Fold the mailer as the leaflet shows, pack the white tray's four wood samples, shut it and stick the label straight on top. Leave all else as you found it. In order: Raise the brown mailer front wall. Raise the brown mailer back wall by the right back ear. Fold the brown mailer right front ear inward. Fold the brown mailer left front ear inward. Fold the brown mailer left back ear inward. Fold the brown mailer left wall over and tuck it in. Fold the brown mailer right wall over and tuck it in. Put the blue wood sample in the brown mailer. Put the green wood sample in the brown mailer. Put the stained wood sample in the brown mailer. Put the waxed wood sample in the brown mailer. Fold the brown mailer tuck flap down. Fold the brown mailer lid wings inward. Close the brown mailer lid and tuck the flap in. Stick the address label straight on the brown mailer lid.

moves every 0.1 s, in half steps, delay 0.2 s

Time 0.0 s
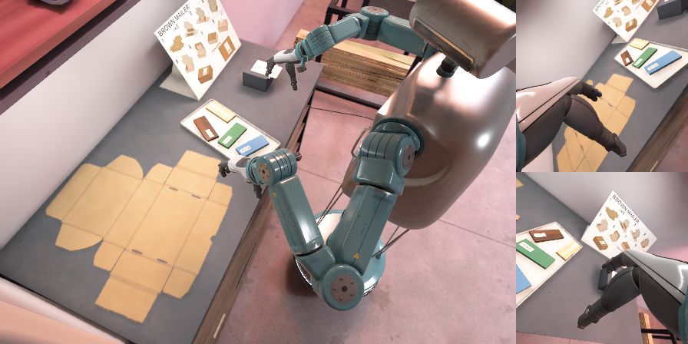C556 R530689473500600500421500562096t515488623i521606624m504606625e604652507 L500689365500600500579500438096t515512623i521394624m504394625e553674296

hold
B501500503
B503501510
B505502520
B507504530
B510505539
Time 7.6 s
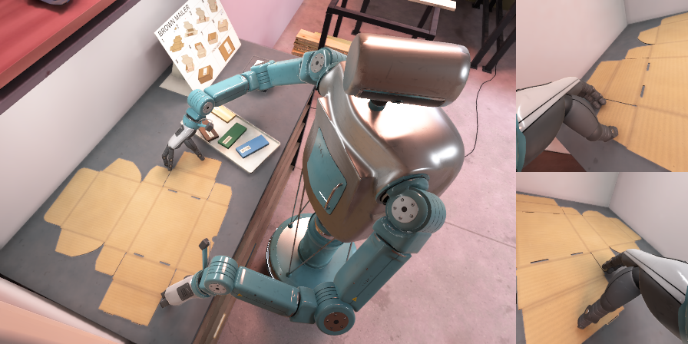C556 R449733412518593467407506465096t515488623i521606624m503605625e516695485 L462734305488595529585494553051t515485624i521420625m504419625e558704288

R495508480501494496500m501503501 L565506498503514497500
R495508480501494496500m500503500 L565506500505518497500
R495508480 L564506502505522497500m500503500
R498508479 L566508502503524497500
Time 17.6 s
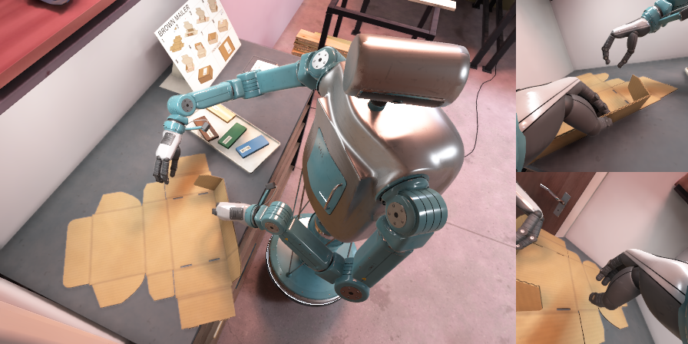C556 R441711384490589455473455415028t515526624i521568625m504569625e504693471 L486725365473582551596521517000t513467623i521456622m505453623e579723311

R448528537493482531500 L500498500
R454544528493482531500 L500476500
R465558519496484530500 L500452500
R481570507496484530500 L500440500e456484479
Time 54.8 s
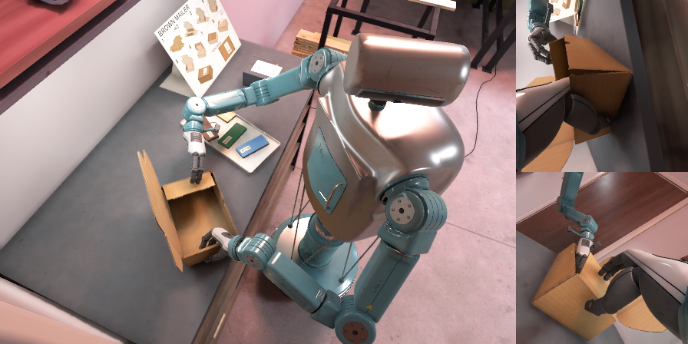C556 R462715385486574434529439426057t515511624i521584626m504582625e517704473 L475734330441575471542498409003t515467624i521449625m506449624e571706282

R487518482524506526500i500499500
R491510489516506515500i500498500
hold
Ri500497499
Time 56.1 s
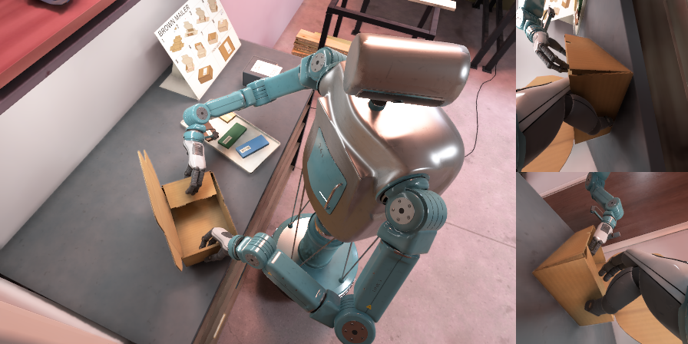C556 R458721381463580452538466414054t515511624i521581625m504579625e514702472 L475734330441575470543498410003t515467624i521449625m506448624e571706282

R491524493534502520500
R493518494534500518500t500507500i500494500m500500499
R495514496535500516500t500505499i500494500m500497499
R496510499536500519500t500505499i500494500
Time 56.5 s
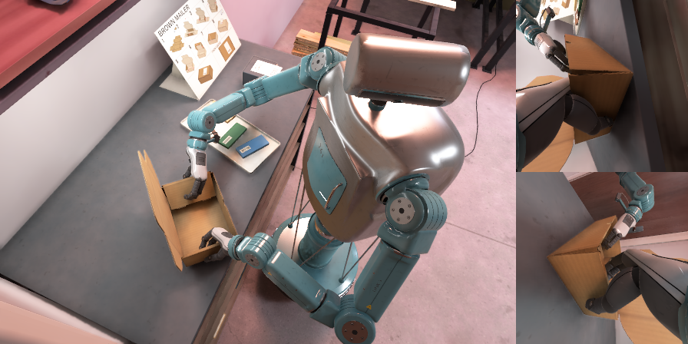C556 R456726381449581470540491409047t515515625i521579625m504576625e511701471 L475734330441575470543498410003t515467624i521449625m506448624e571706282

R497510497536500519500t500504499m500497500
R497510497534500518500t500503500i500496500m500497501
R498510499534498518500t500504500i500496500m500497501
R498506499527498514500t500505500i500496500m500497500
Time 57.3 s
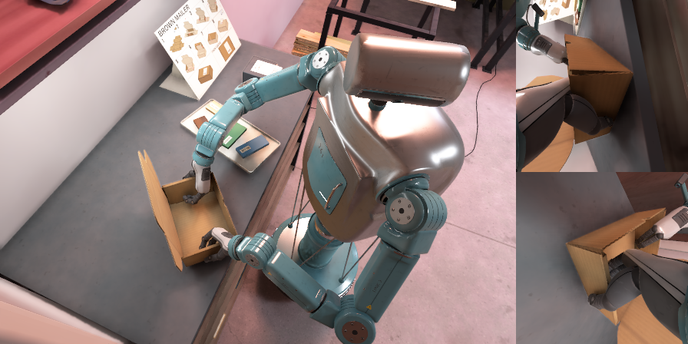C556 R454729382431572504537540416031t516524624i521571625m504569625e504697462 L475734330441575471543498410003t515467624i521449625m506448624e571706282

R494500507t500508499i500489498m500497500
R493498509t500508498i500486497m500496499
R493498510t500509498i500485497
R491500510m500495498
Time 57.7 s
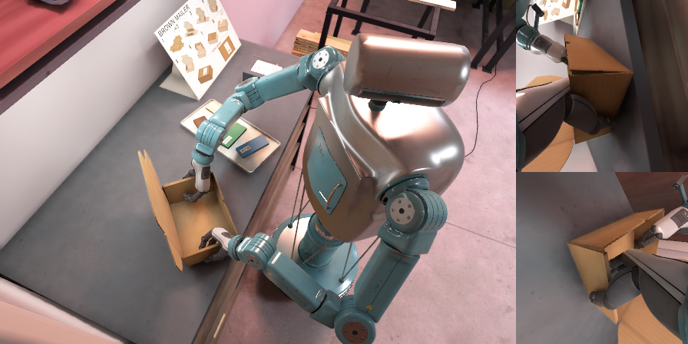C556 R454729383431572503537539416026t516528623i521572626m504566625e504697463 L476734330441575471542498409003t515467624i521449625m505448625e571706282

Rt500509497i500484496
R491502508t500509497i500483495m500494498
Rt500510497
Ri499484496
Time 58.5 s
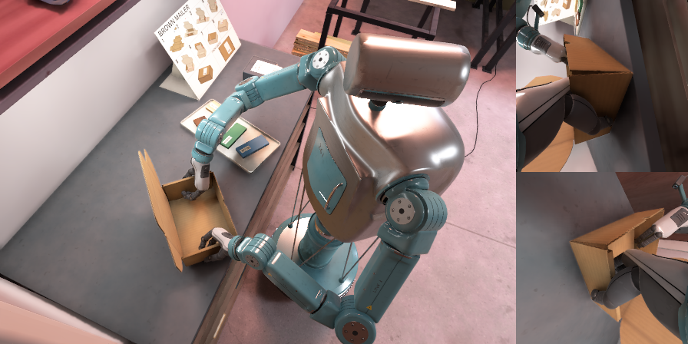C556 R454728384431572503537539416016t515533622i521566625m504562624e504696464 L476734330441575471542499409003t515467624i521449625m505448625e571706282

Rt502515495i499483494m500494498
Rt502516494i499484494m500495498
Rt502517493i500484494m501495498
Rt501515495i500486495m501495499
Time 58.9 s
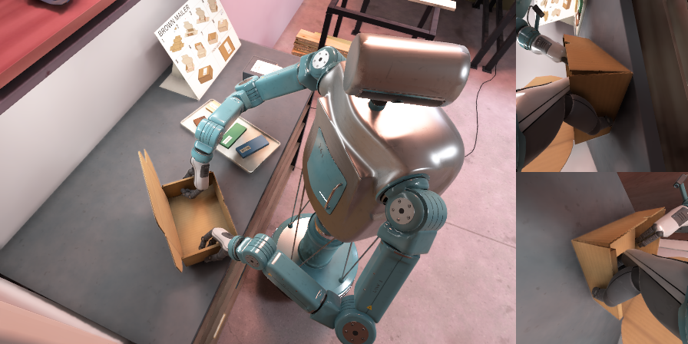C556 R453728384431572504537540416006t516537622i520560624m504557623e504696464 L476734330441575471542499409003t515467624i521449625m505448625e571706282

Rt502519492i499483493m501494498
Rt501521491i499481493m500493498
Rt501523490i499481492m500492497
Rt502524490i499480492
Rt502525489i498480491m500492496
Rt502526488i499479491
hold
Rt501520492i503484494m501494498
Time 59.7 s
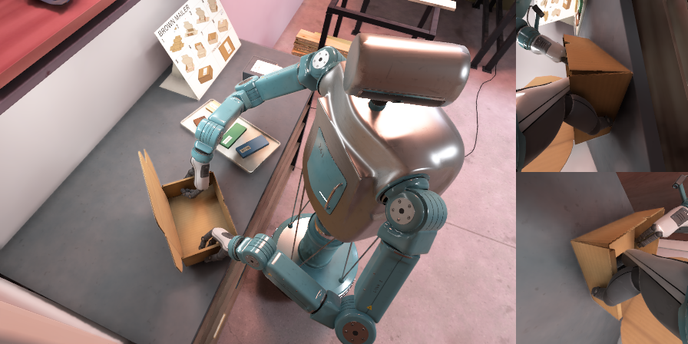C556 R453728384431572503537539416005t516537623i520558624m504556624e504696464 L476734330441575471542499409003t515467624i521449625m505448625e571706282

Rt500514495i504489496m501496499
R496506501493500502500t499510497i503491497m500497499
R493514502479498502500t497508497i500492497m500498499
R493520504469498499500t497506498i500494498m500499500
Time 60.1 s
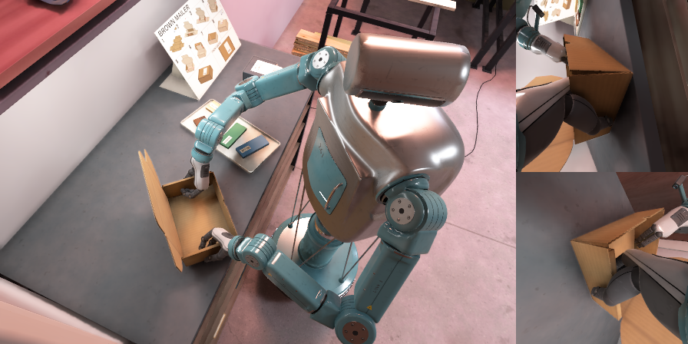C556 R453728384431572503537539416005t517537623i520558625m505555624e504696464 L476734330441575471542499409003t515467624i521449625m505448625e571706282

R491524504465498500500t497505499i500495499
R489528503465496500500t498504499i500497499m500501500
R489530503463496500500t500504499
R491528504471498500500i500498499
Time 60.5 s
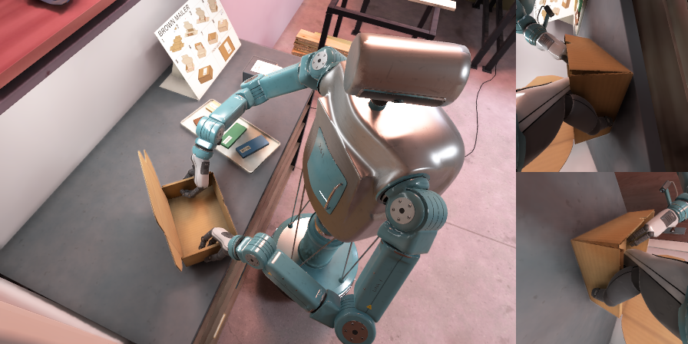C556 R453731384431571488538522410006t514535623i521557624m504555624e510699470 L476734330441575471543498410003t515467624i521449625m505448625e571706282

R491538508t501506498
R493546510495496503500t500503499
R495550511t500501500i500501500
R495550511t500499500m500501500
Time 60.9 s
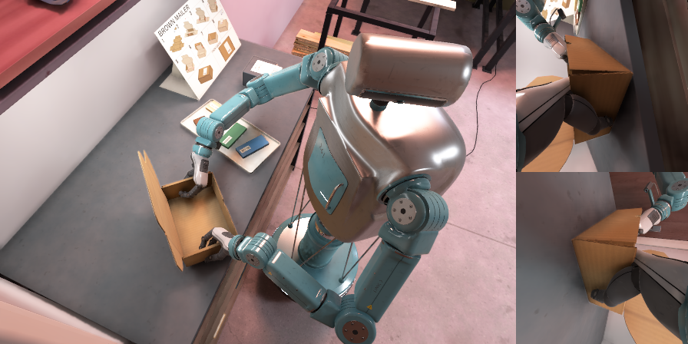C556 R452732383431569475537504407008t514533624i521555624m504556624e514701474 L476734330441575470543498410003t515467624i521449625m505448625e570706283

R494504500500500500500t501500500 L494504500500500500500t503467484
Lt504467485m500509494
Rm500499500 L496504499
Rt500501500
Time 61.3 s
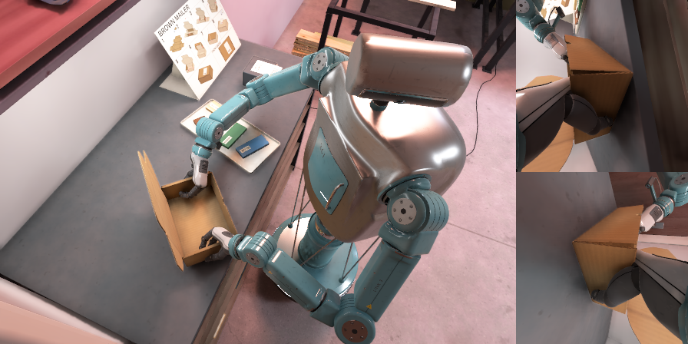C556 R452733383433572481534507406010t514532624i521557624m504557624e513701473 L476734330443576469544497410003t515467624i521449625m505448625e570707283

hold
R502504501498498501500t499500500i500501500m500501500
R503500503498496493500
R503496505500494485500
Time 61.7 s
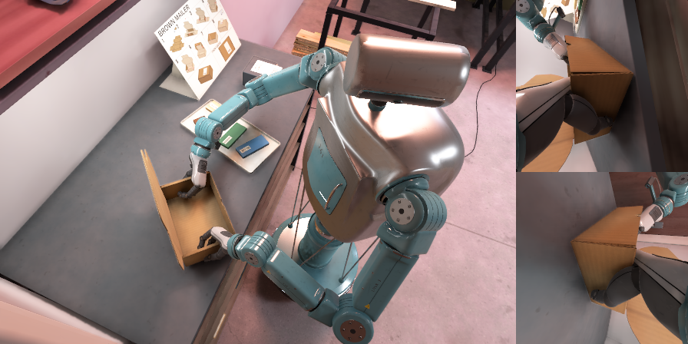C556 R451732383432570478536505407010t515532624i521557624m504556624e513701473 L475734330442576470544498410003t515467624i521449625m503448624e570707283

R502492507502492480500m500501500
R503490505502492478500t501500500i500502501m500503500
R501492502500496485500
hold
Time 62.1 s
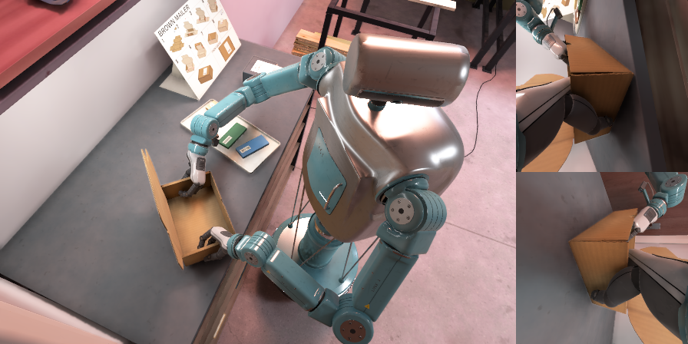C556 R452732384440577476539502408011t514532624i521558624m504558624e511699473 L475734330442576470544498410003t515467624i521449625m503448624e570707283

Ri500502500m500502500
Rm500502501
hold
Ri500501501
Rt500497500i500504501m500503500 Lt504469486i498521489m502508496
Rm500503500 L501508498t503471488i498520490
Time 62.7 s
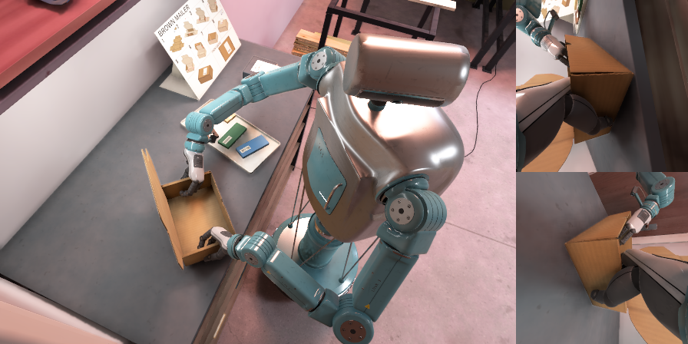C556 R452731384446580475541499409015t515532624i521561625m504562625e509697473 L475734330442576470543498410003t515467624i521449625m503448624e570706283

R507488504t500495500i500505500m500505500 L501510498t503472488
R523466515498502499500t501491500i500509500m500509500 Lt503473489i499519491m500507497
R533446524496506501500t501486500i500514500m500513500
R533436522492510500500m500511500 Li499518491
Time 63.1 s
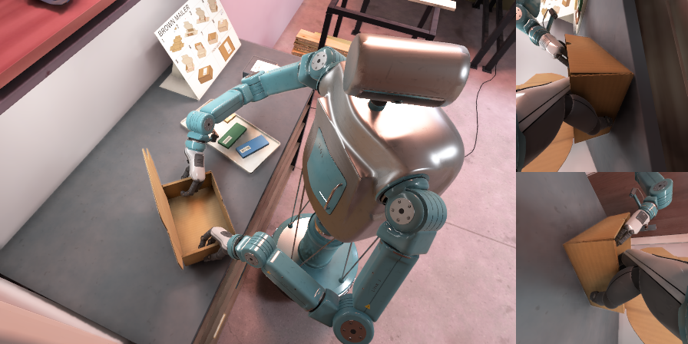C556 R453729385446580475541499409024t515528624i521566625m504566625e509697473 L475734330442576470543498410004t514467624i520449625m505448624e570707283

R520438518495506496500t500499500i500501500m500501500 Lt503474490
R497444518505492491500t500497500i500502500m500502500
R479454521513478485500t500492500i500507500m500507500 L497510489498502499500
R469464529518474482500 L487510467498506499500
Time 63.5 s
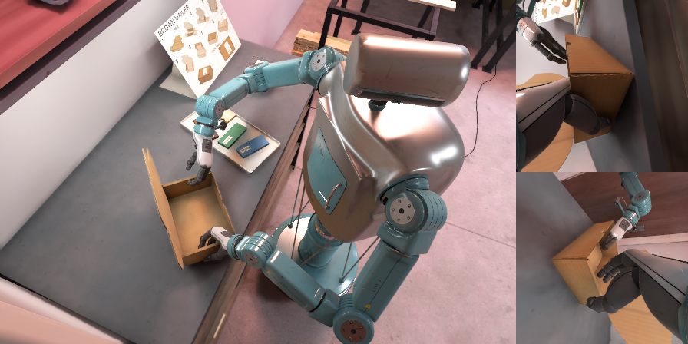C556 R459716390446580475537496407043t515518624i521576626m504576625e511693481 L475734330442576470543498410004t514467624i521449625m505448625e570706283

R469478537518474482500 L478510448500508500500
R475490545517474484500t500498500 L473510440500508500500
R489504547517472484500 L475510441498508499500
R509516540515472484500 L475510441498510499500
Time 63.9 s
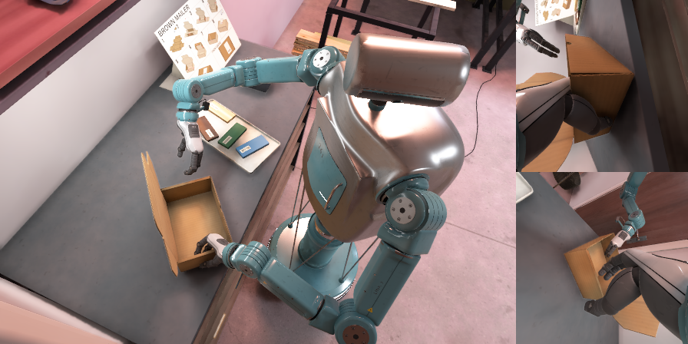C556 R454709397461589476553501415059t515509624i521584626m504584625e503685477 L472734324440576473539499408004t514467624i521449625m505448625e569703279

R527526531517474484500 L475510441498510501500
R536530521517476484500 L475510441498508501500
R538534513518474482500 L479510450498506499500
R538538507518474482500 L488510469
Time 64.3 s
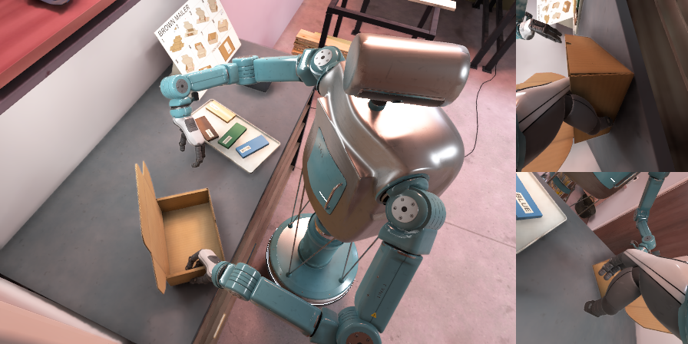C556 R457713405476595480570503428060t515509624i521584626m504584625e500682475 L467734313439575477533498406004t514467624i521449625m505448625e568697274

R534542504517474484500
R527548501517474484500
R517542499514478487500
R507522498508490494500
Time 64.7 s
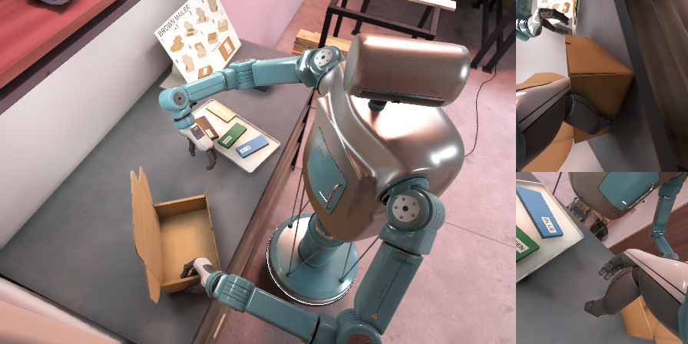C556 R466722407491599489583502444060t515509624i521584626m504584625e498683471 L465734308438576478531498405004t514467624i521449625m505448625e567694272

hold
hold
hold
hold
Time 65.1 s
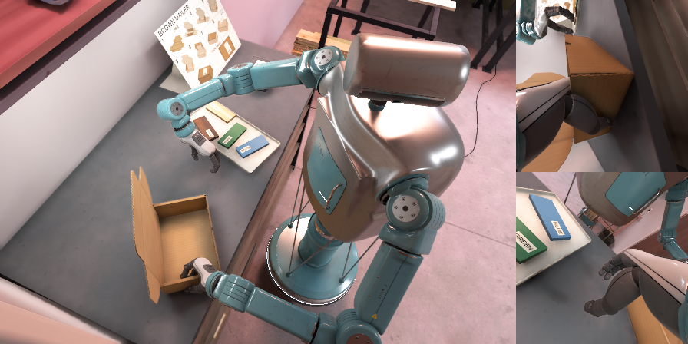C556 R468726407496600494586501450060t515509624i521584626m504584625e497684466 L465734308438576478531498405004t514467624i521449625m505448625e567694272

hold
R497500497
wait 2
R500502500
hold
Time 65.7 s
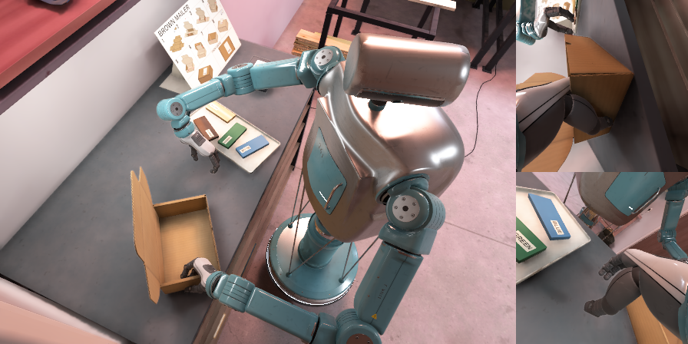C556 R467726407496600494586501449060t515509624i521584626m504584625e497684466 L465734308438576478531498405004t514467624i521449625m505448625e567694272

hold
B497503492
B491508478
Lt504474490i498517492m500506497 B485514462
L504510501500502500500 B480519448
B476523438
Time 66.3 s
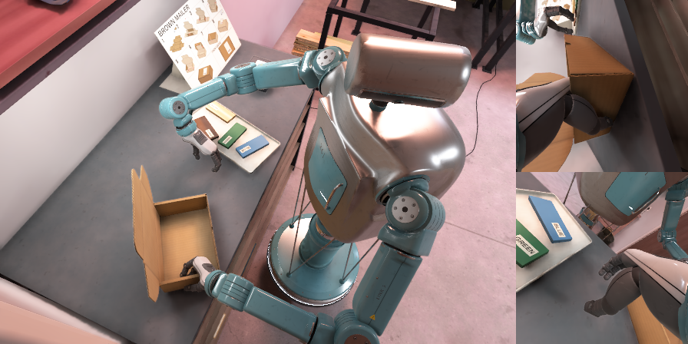C556 R470726410496600494585501447060t515509624i521584626m504584625e501684468 L464734310438576480529498404004t514468624i521450625m505448624e565694272

B474525434
L504510501 B474525434
B477523438
L501510502 B480519447
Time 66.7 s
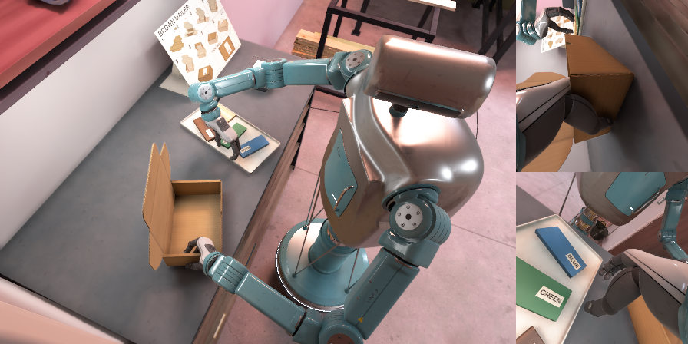C556 R488726424494600495574501433060t515509624i521584626m504584625e529684476 L464734328435575492510498401004t515468624i522450625m505448625e557694272

B485514461
B491509477
hold
hold
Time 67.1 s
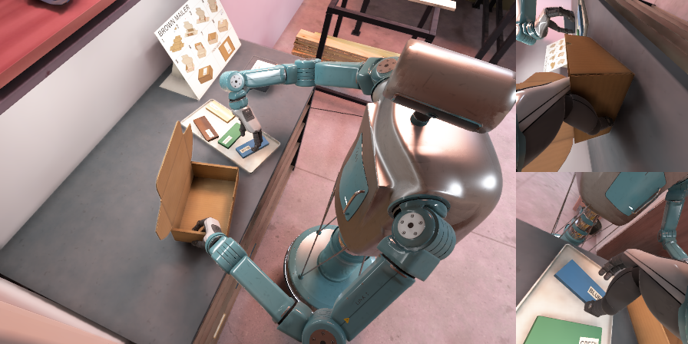C556 R506726435493600496562501421060t515509624i521584626m504584625e555684479 L467734343434575503494498400004t515468624i522450625m505448625e549694273

hold
hold
hold
R498518499501504498500 L500500500500500500500
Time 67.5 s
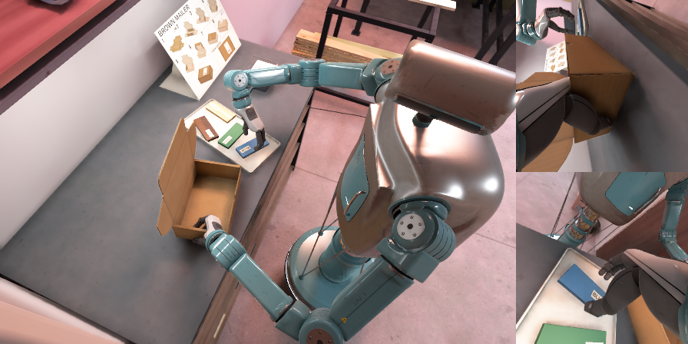C556 R507726435493600496561501421060t515509624i521584626m504584625e557684479 L467734345434575504492498400004t515468624i522450625m505448625e548694273

R498534499502506494500
R501540498
R502536501
R502524501
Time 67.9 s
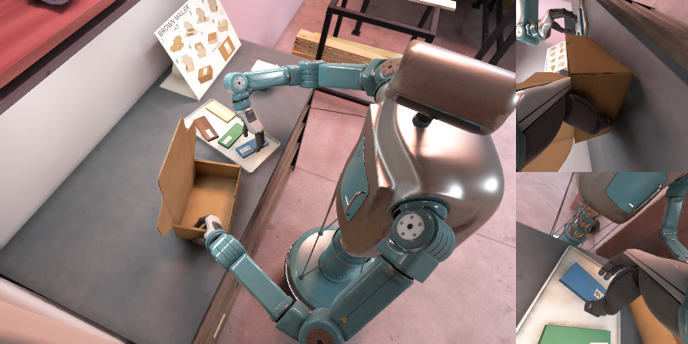C556 R507729435495600497559500419060t515509624i521584626m504584625e557685478 L467734345435576504492498400004t515468624i522449625m505448625e548694273

Rt500504500i500498500m500497500
R498504499t500510500i500492500m500492500
Rt500513500i500489500m500488500
Ri500488500m500495500
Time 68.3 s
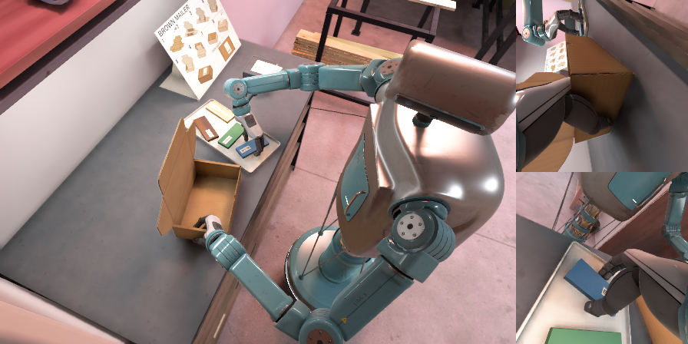C556 R507734435496600497559500419059t515510624i521584626m504583625e557687477 L467733345435575504492498400004t515468624i522449625m505448625e548694273

R499506502t500502500i500499500m500499500
Rt500513498i500495499m500496499
R499502502t501523495i499489498m500492498
R498478501t502525494i499486497m500491497
R496448499t502526494i500483497m500487497
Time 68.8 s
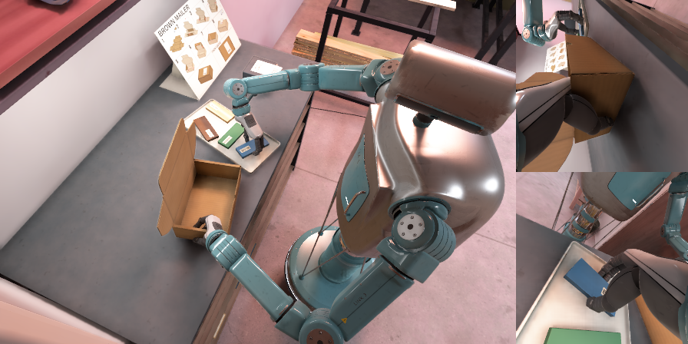C556 R507734435496600496559499419046t515517624i521578626m504578626e557687477 L467734345435575504492498400004t515468624i522449625m505448625e548694273

R492430498
R489430495
R481434493t501527493e476464497
R478440490e474456497
